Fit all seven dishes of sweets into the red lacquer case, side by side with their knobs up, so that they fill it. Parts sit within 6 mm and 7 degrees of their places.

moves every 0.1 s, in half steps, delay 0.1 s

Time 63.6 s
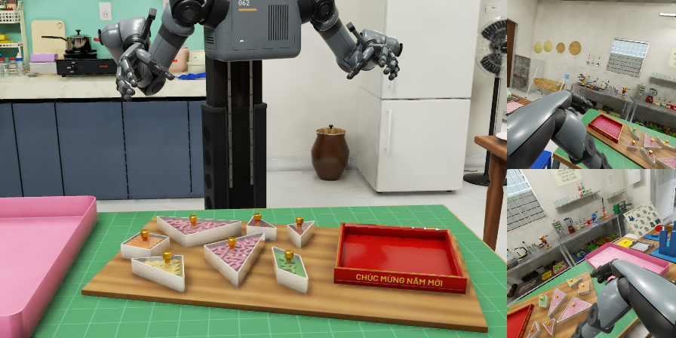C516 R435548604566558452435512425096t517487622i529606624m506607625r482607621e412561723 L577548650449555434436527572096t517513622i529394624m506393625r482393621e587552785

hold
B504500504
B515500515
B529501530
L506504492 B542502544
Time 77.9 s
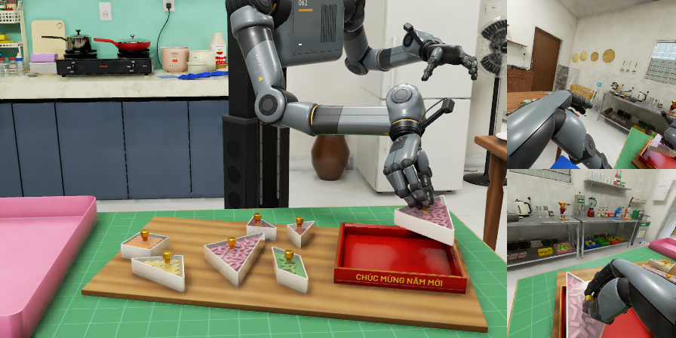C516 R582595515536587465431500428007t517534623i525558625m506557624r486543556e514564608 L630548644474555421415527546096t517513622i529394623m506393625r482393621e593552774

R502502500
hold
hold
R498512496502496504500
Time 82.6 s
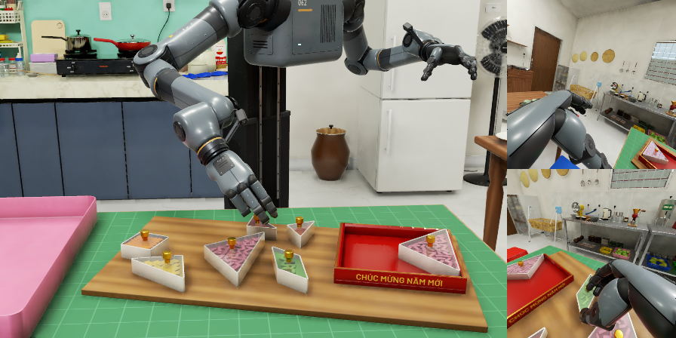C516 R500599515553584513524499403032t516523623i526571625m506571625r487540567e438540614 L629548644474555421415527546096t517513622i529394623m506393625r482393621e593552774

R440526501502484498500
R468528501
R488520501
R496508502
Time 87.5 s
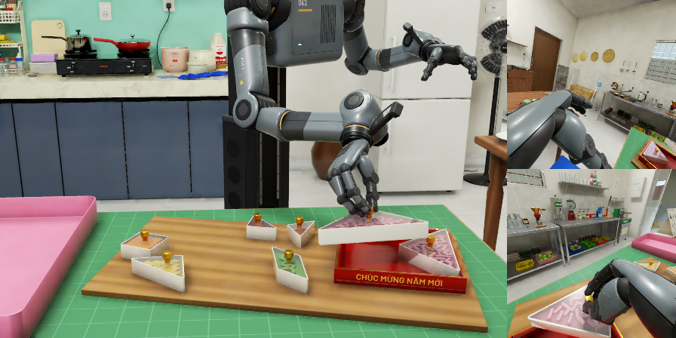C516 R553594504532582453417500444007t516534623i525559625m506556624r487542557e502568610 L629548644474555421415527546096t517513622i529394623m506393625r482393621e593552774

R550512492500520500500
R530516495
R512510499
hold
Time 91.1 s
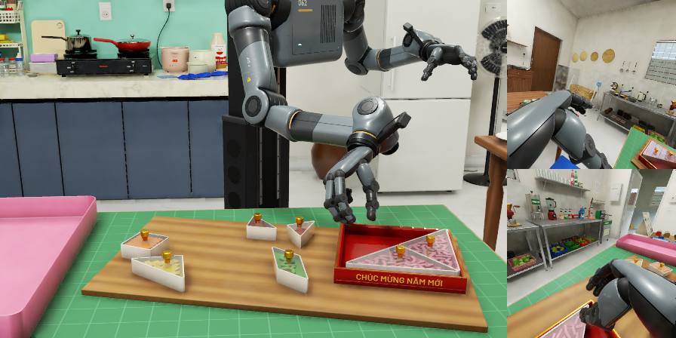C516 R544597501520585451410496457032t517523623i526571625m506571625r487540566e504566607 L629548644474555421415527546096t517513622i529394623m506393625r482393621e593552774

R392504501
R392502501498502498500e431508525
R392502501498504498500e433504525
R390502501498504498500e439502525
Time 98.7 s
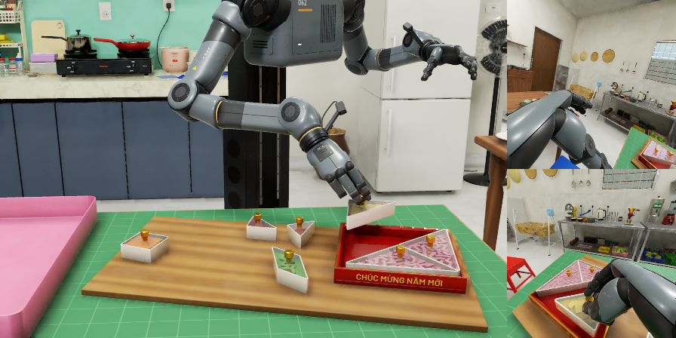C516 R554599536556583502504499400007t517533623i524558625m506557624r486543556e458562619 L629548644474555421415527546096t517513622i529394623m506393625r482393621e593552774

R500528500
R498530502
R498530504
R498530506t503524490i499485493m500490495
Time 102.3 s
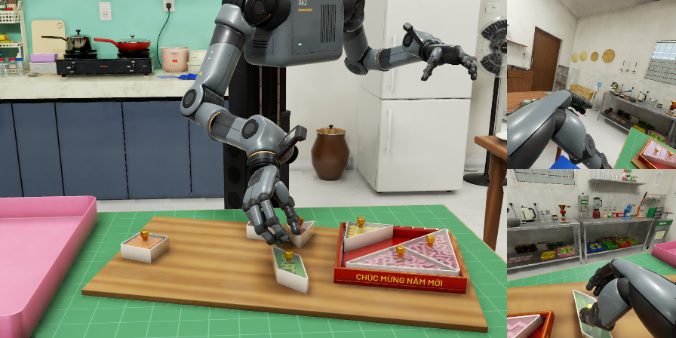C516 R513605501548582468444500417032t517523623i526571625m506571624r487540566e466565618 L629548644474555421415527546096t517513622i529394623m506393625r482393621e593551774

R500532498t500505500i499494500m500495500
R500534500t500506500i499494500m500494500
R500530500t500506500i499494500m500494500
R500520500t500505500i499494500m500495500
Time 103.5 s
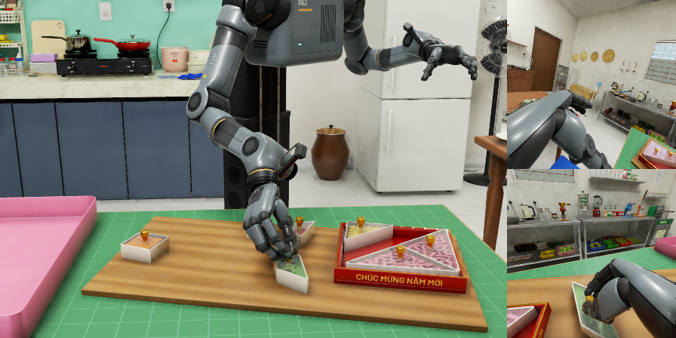C516 R514614500548582468444500417007t517534623i525558625m506558624r487540564e469567619 L629548644474555421415527546096t517513622i529394623m506393625r482393621e593551774

hold
Rr500500497
R500502500
R500490500r500501497
R498472502
R498446500t505531486i499482492m500487493r500501498e478490495
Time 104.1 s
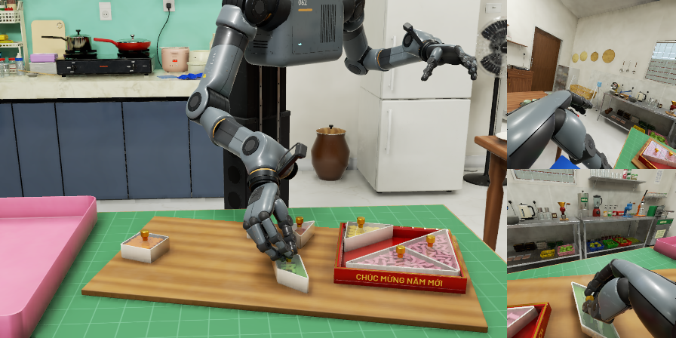C516 R514613501548582468444500417007t516535623i524558625m506559624r487540559e469567619 L629548644474555421415527546096t517513622i529394623m506393625r482393621e593552774

R504426502t504524490i499486494m500490495r500501498e474486493
R520422511500494500500t505527488i499484493m500488494e478486493
R535432520500488500500t505531486i499482492m500487493r500501499e482490495
R549456524500478500500t505533484i498480492m500485493r500501500e482488493
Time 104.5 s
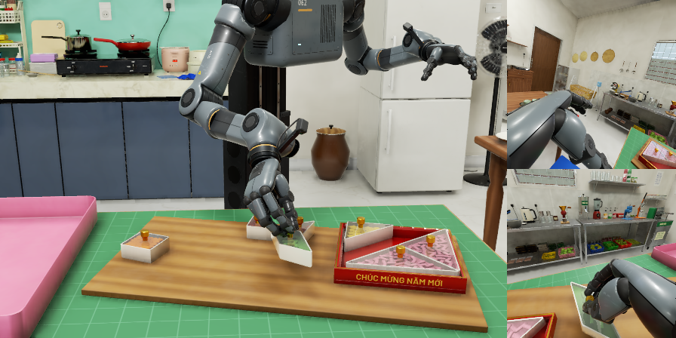C516 R515600501549582469446500416008t516535623i525558625m506559624r487542557e464565618 L629548644474555421415527546096t517513622i529394623m506393625r482393621e593552774

R557480527500468500500e478484491
R557492527500462500500t506533484
R557498527500460500500m500484492
R557500527500462500500
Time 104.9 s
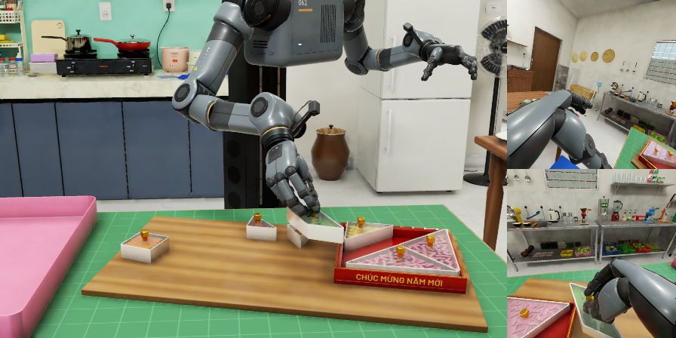C516 R527594507554582480465500406007t516535623i525559625m506559625r486543557e460562616 L629548644474555421415527546096t517513622i529394623m506393625r482393621e593552774

R557498527500462500500
R557498527500462500500
R555498525500462500500
R557498525500462500500
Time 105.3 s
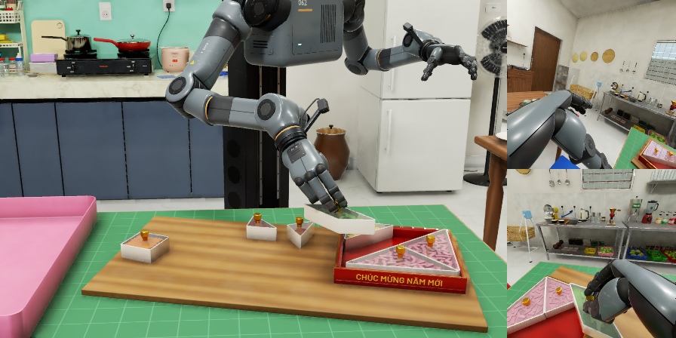C516 R539594514557582496493500400007t516535623i525559625m506559624r486543557e457557611 L629548644474555421415527546096t517513622i529394623m506393625r482393621e593552774

R557498525500462498500
R557500525500462498500
R557498525500462500500
R559498525500462500500
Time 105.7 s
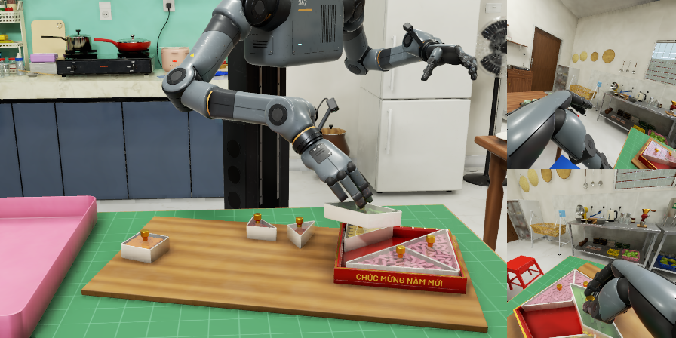C516 R552594520557581512521500402007t516535623i525559625m506559624r486543557e457551603 L629548644474555421415527546096t517513622i529394623m506393625r482393621e593552774

R559498525500462500500
R559498525500462500500
R559498525500462500500
R561502525500466500500
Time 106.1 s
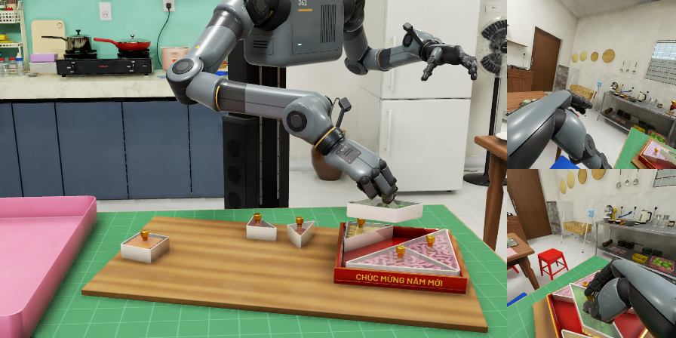C516 R565594526551582528548500412007t516535623i525559625m506559624r486543557e461546594 L629548644474555421415527546096t517513622i529394623m506393625r482393621e593552774

R561506525500470500500
R545512522500482500500
R527514513500492500500
R512510507
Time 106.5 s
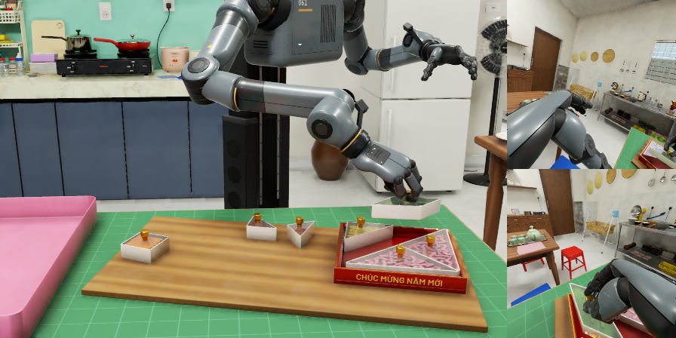C516 R577596532544582538566500425007t516535623i525559625m506559624r486543557e471545589 L630548644474555421415527546096t517513622i529394623m506393625r482393621e593552774

R502502502
Rt507532485i498479491
R500500500
R500502500500504500500
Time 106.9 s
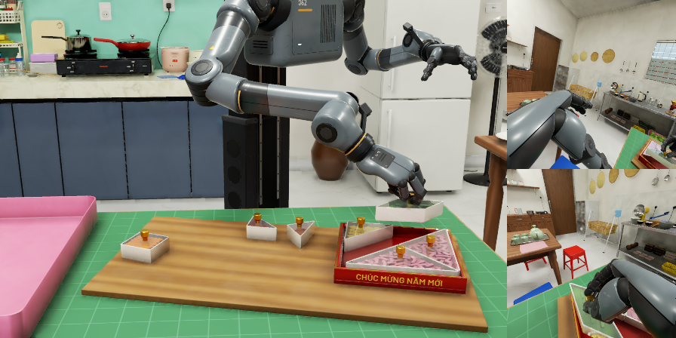C516 R578597533543582538567500426007t516535623i525559625m506559624r486543557e472546589 L629548644474555421415527546096t517513622i529394623m506393625r482393621e593552774

R502508500496512500500
R502516500494518500500
R502522500496514498500e497514512
R500528500
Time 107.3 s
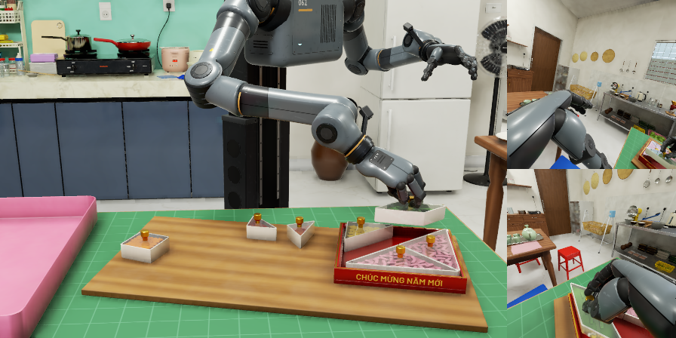C516 R579599533546582533561498421007t517535623i525559625m506559624r486543557e471548591 L629548644474555421415527546096t517513622i529394623m506393625r482393621e593552774

R500530498
R500530500
R500530502
R500530500t504525490i499484493m500489494
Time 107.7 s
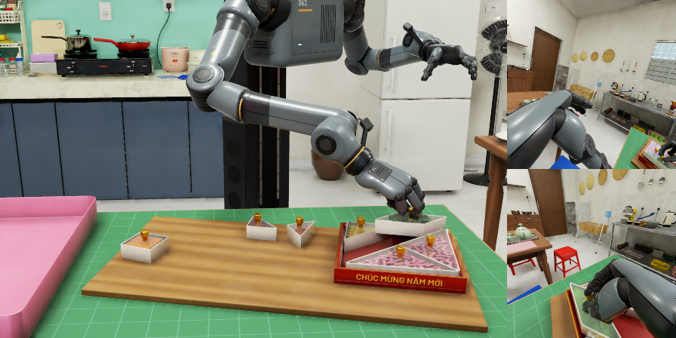C516 R579606533547582532559497419007t517535623i525559625m506558624r486543557e472550592 L629548644474555421415527546096t517513622i529394623m506393625r482393621e593552774

R500522500t501509497i500494498m500496498
R500516500500502500500t500499500i500501500m500501500
R500508500t500499500i500501500m500501500
R498504500t501499500i500502500m500502500
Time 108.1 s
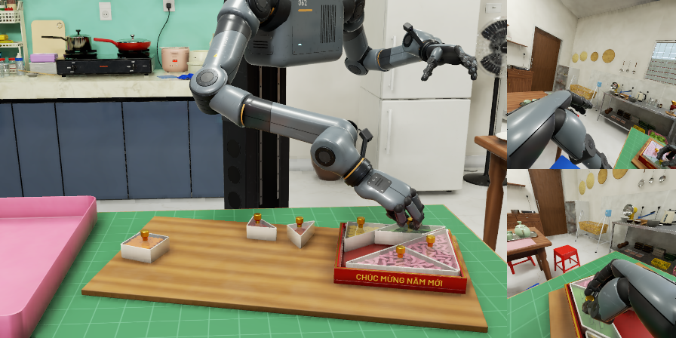C516 R579611533548582531559497419009t517534623i525560625m506560625r486543557e474552593 L629548644474555421415527546096t517513622i529394623m506393625r482393621e593552774

Rt501499500i500502500m500502500
Rt500495500i501507500m500506500r500499502
Rt500491500i501510499m500509500r500499505
Rt500493500i501507499m500507500r500499505
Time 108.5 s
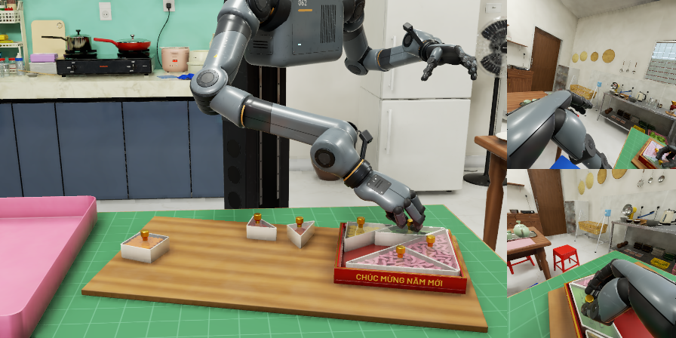C516 R579612533548582531558497419018t517530624i525565626m506564625r487542558e474552593 L629548644474555421415527546096t517513622i529394623m506393625r482393621e593552774

Rt500496500i500503499m500503500r500499506
R500496502m500501500r500499505
R500480502t500498500i500501500m500502500r500499504
R498462500
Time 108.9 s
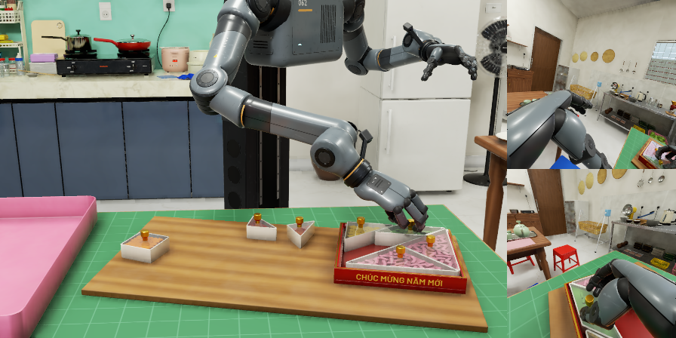C516 R579611533548582531558497419029t517524624i526570624m506569625r487541565e474552593 L629548644474555421415527546096t517513622i529394623m506393625r482393621e593552774

R484448503500494502500r500500501
R466442506500488502500i500501500r500500501
R438454509500478502500
R415474514500468502500
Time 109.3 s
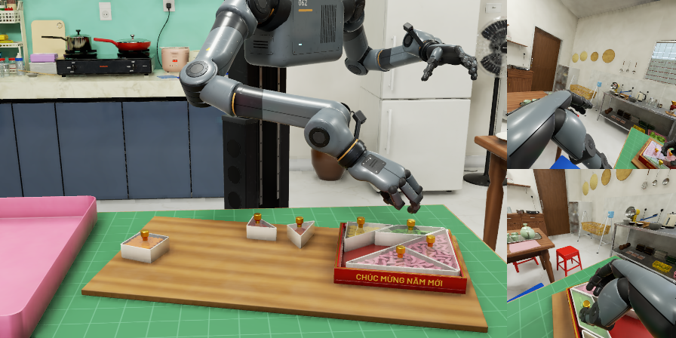C516 R573600533545583534563497422032t517523624i526571625m506571625r487540566e468547591 L629548644474555421415527546096t517513622i529394623m506393625r482393621e593552774

R405488516502462502500
R403498516502460502500
R403502516500460500500
R403504518500460502500
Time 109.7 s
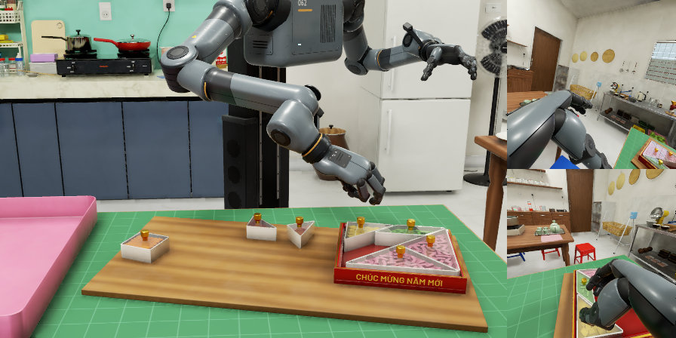C516 R552598537533584544581498442032t517523624i526571625m506571625r487540567e458539591 L629548644474555421415527546096t517513622i529394623m506393625r482393621e593552774

R403506518502462502500
R405510518502462502500
R413518514500466502500
R427524511500474502500
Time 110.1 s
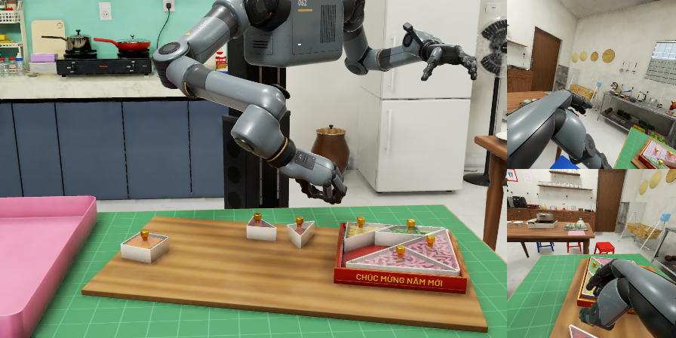C516 R531600541519584551594499466032t517523624i526571625m506571625r487540567e453537594 L629548644474555421415527546096t517513622i529394623m506393625r482393621e593552774

R450528510502484502500
R474528507
R490518502
hold
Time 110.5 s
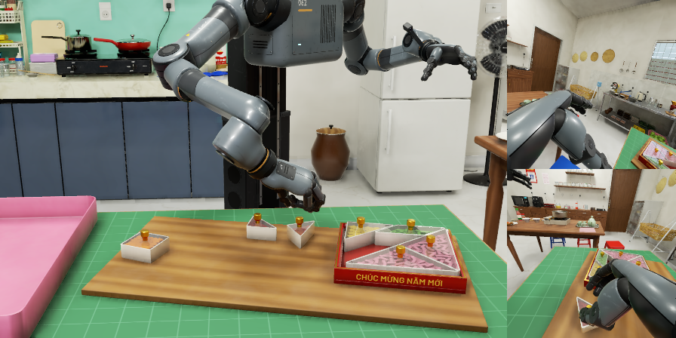C516 R522605542514584553597500476032t517523624i526571625m506571625r487540567e453538594 L629548644474555421415527546096t517513622i529394623m506393625r482393621e593552774

hold
hold
R500510500t500505500i500496500m500495500
R502520498
R502528498t500505500i500495500m500495500
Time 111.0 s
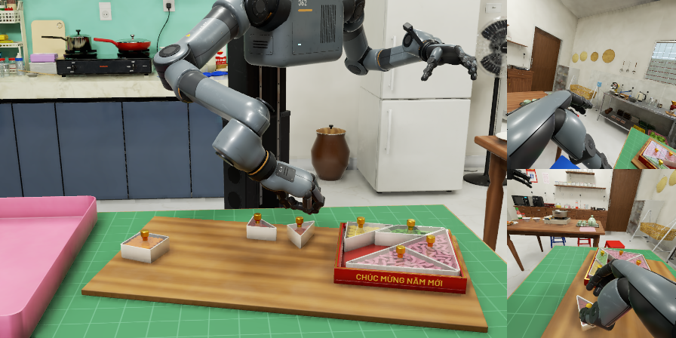C516 R522606542513584553597500476031t517523624i526571625m506570625r487540567e454538594 L629548644474555421415527546096t517513622i529394623m506393625r482393621e593552774

R502532498t500504500i500495500m500495500
R502528500t500504500i500495500m500495500
R500518500t499504500i500495500m500495500
R500508500t499504500i500495500m500495500
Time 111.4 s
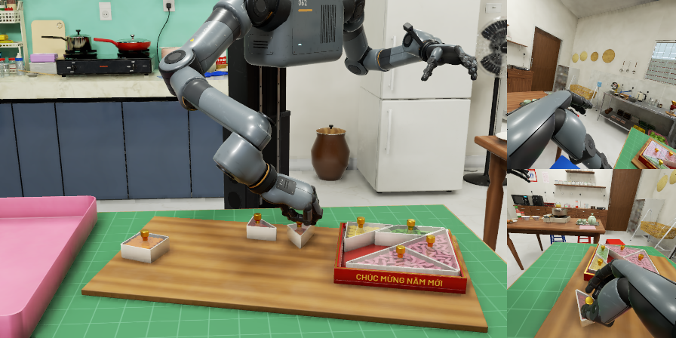C516 R522612542513584553597500476018t517529624i525564625m506564625r487540567e457541594 L629548644474555421415527546096t517513622i529394623m506393625r482393621e593552774

Rt500505500i500495500m500495500
Rt500499500i500495500m500495500
Rt500502500i500499500m500499500
Rt501515495i500494498m500495497r500500499
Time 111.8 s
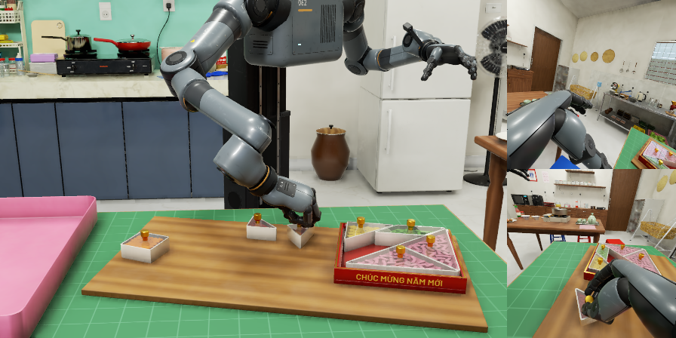C516 R522613542513584553597500476012t517530624i525559625m506558625r487540567e457542594 L629548644474555421415527546096t517513622i529394623m506393625r482393621e593552774

Rt503528489i499489495m500490494r500500497
R498502500t505536483i499484493m500485492
Rt504533484r500500497
Rt504529487m500486493r500500497
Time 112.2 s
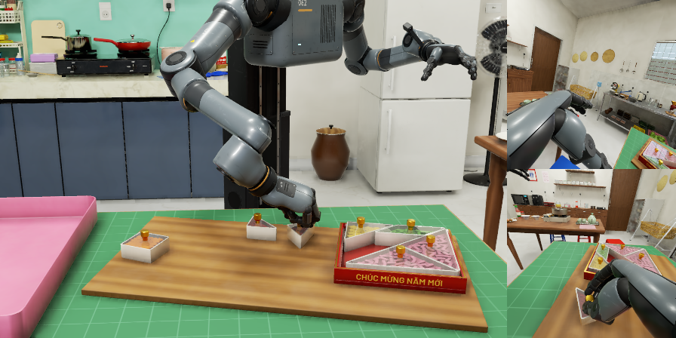C516 R522613542513584553597500476007t517534623i525559624m506558624r487540564e457542594 L629548644474555421415527546096t517513622i529394623m506393625r482393621e593552774

Rt504532485i499483493m500485492r500500497
R500500500r500500497
R500488500r500500497
R500470500t504529487i499484493m500486493
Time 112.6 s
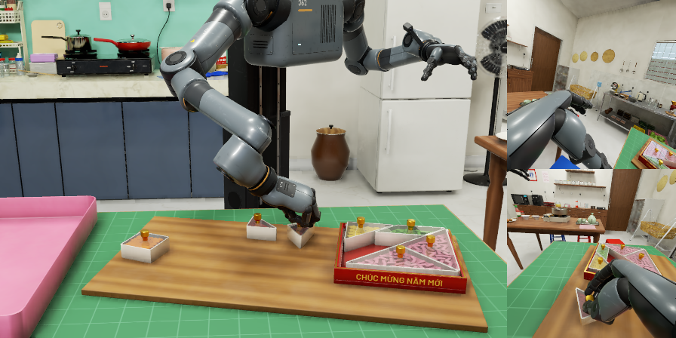C516 R522613542513584553597500476007t516535623i525559624m506558624r487540560e457542594 L629548644474555421415527546096t517513622i529394623m506393625r482393621e593552774

R500444500t503522491i499488495m500489495r500501497
R502428500e474464497
R506432492500506500500t504526489i499486494m500488494e478464495
R509446484500514500500t504529487i499484494m500486493r500501499
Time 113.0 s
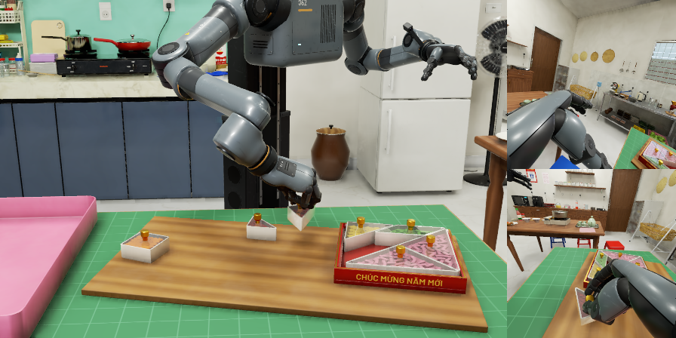C516 R523601541513584552597500475008t516534623i525559624m506558624r487541557e453537594 L629548644474555421415527546096t517513622i529394623m506393625r482393621e593552774

R509466482502526498500t505532485i499483493m500484492
R509482484502536498500r500501499
R507490488500538500500
R507492488500538500500r500501500
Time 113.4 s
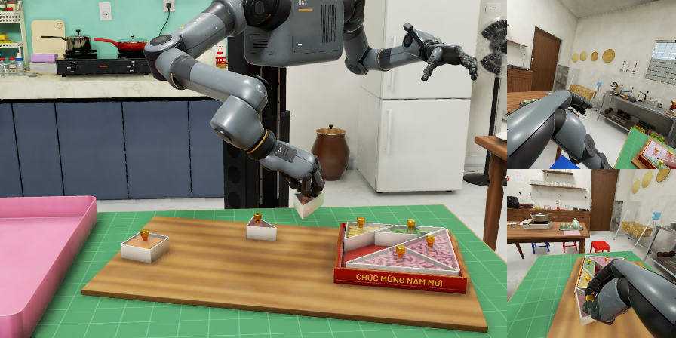C516 R525594538524584549589500455007t516535623i525559624m506558624r486542556e448532596 L629548644474555421415527546096t517513622i529394623m506393625r482393621e593552774

R507494488500540498500
R507496488500540498500
R506498490500538500500e475470513
R506498490500538500500
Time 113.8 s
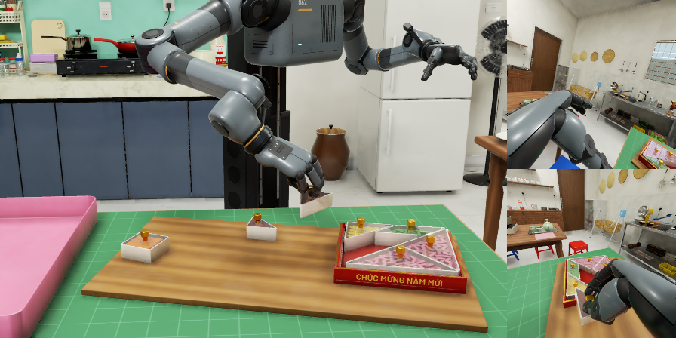C516 R527593535538584540572500431007t516535623i525559624m506558624r486543556e442529600 L629548644474555421415527546096t517513622i529394623m506393625r482393621e593551774

R508500490500540500500
R509500488500540500500
R509500488498538500500
R508500492500536500500e491506514
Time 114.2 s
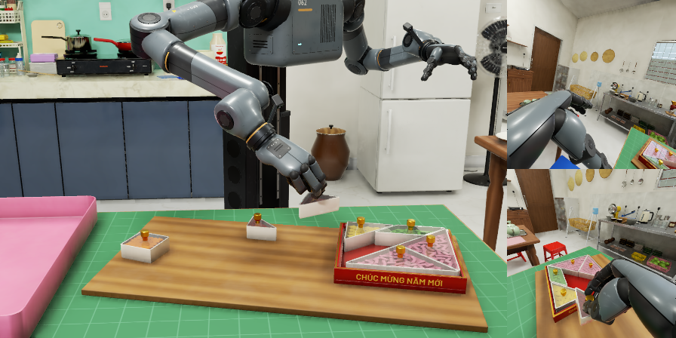C516 R529593531547584527549500413007t516535623i525559624m506558624r486543557e438520601 L629548644474555421415527546096t517513622i529394623m506393625r482393621e593551774

R510500494500536498500
R511498488498540498500
R509498486498542500500
R509498486500540500500
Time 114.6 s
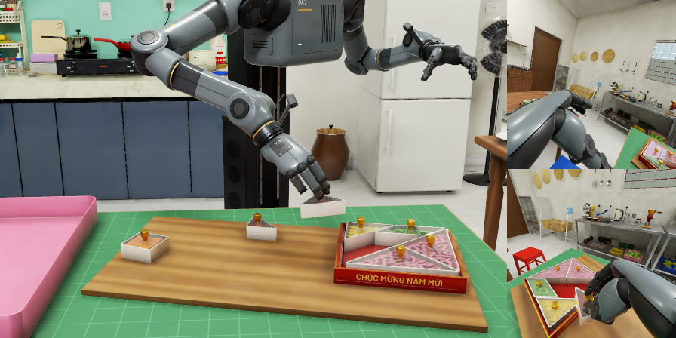C516 R531593529553584513523500403007t516535623i525559624m506558624r486543557e437531608 L629548644474555421415527546096t517513622i529394623m506393625r482393621e593552774

R511500486500540500500
R511502488500540500500
R511500488500540500500
R509500488500540500500
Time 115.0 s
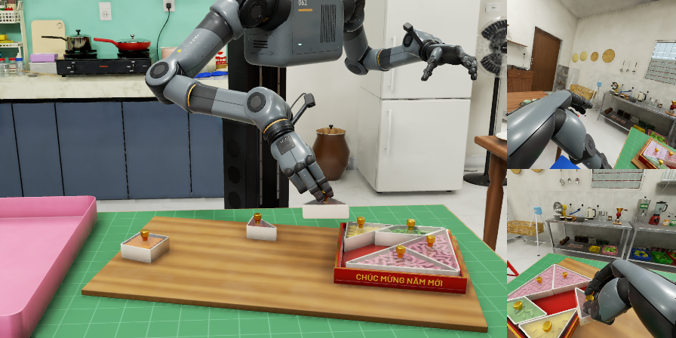C516 R533593526555584497494500400007t516535623i525559624m506558624r486543557e444550617 L629548644474555421415527546096t517513622i529394623m506393625r482393621e593552774

R511500488500540500500
R513502489500538500500e554542508
R513502489500538500500e554536500
R511500488500540500500e556534499
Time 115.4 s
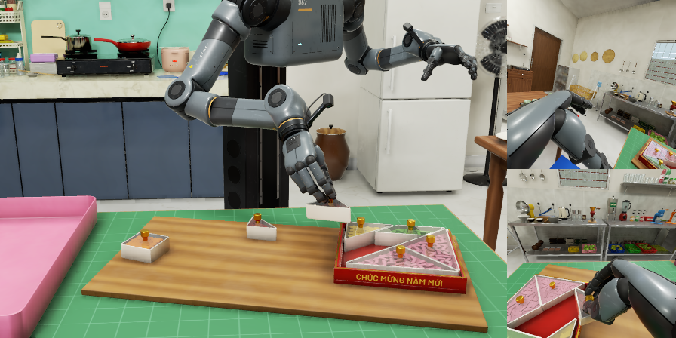C516 R535593523552584481465500406007t516535623i525559624m506558624r486543557e456561621 L629548644474555421415527546096t517513622i529394623m506393625r482393621e593551774

R513500489500540500500e558530495
R513500489500538502500
R513500489500538502500
R515500489500538500500
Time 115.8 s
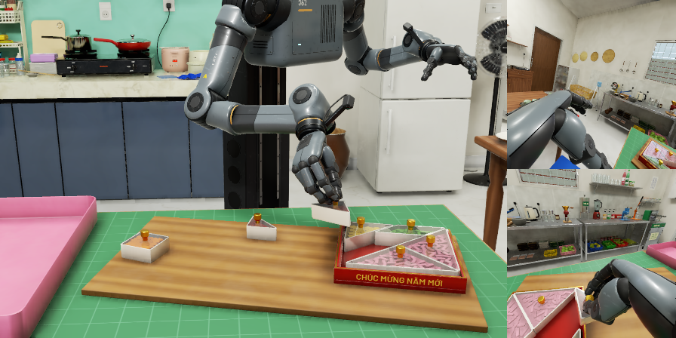C516 R538593520543584467439500421007t516535623i525559624m506558624r486543557e468567620 L629548644474555421415527546096t517513622i529394623m506393625r482393621e593552774

R513500487500540500500
R513500487500540500500
R515500487500538500500
R515502489500538500500e561496475
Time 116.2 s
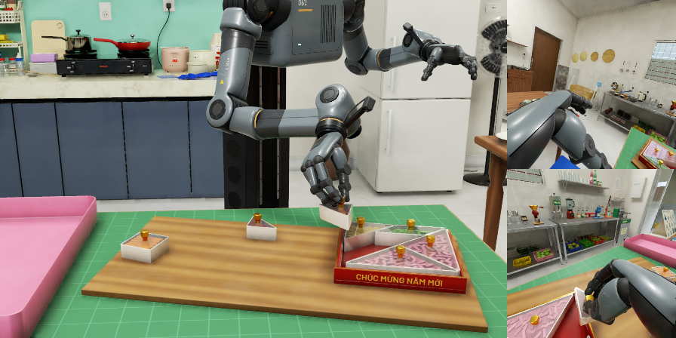C516 R540593517532584455419500442007t516535623i525559624m506558624r486543557e482570617 L629548644474555421415527546096t517513622i529394623m506393625r482393621e593552774

R513502487500538500500e561492473
R513500487500538500500e565490473
R513500487502540500500t505531486i499482492e567486471
R513502487500540500500
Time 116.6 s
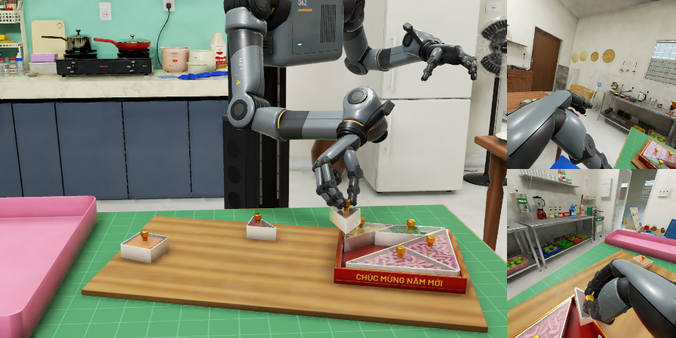C516 R543594514518584448405500468007t516535623i525559624m506558624r486543557e496569612 L629548644474555421415527546096t517513622i529394623m506393625r482393621e593552774

R517504483500538500500
R517504481500538500500
R515510481500528500500
R513516483500516500500
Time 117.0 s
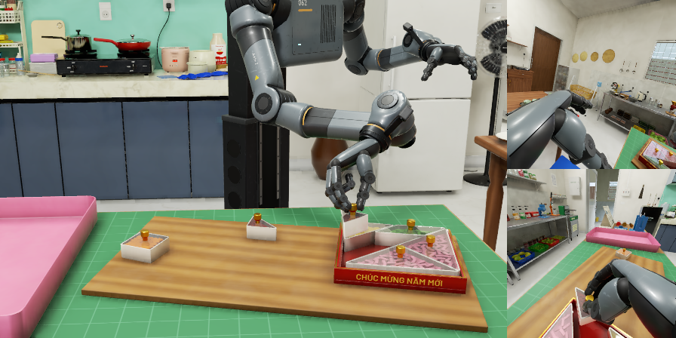C516 R546595510502584445400500496007t517535623i525559624m506558624r486543557e511564605 L629548644474555421415527546096t517513622i529394623m506393625r482393621e593552774

R506512490500508498500
R502504496
R500500500
hold
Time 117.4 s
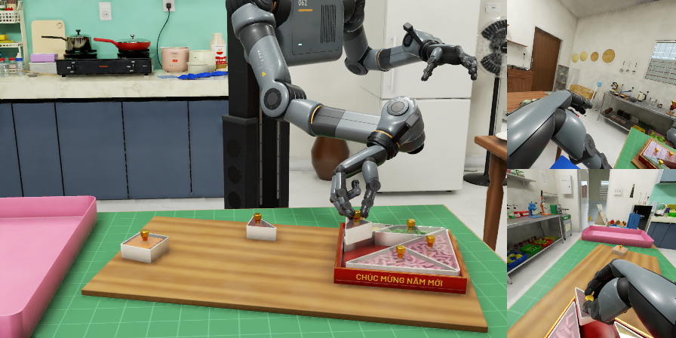C516 R547597508499584445400500502007t517535623i525559624m506558624r486543557e517560603 L629548644474555421415527546096t517513622i529394623m506393625r482393621e593552774

R500500500502500502500
R502510496510498508500
R502520492519498515500
R502526494515498513500
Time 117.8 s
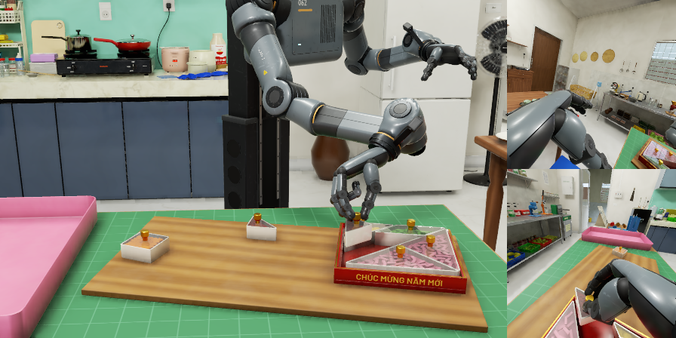C516 R547599508496586450400496501007t517535623i525559624m506558624r486543557e518559602 L629548644474555421415527546096t517513622i529394623m506393625r482393621e593552774

R500528498
R498530500
R498530500
R498530500
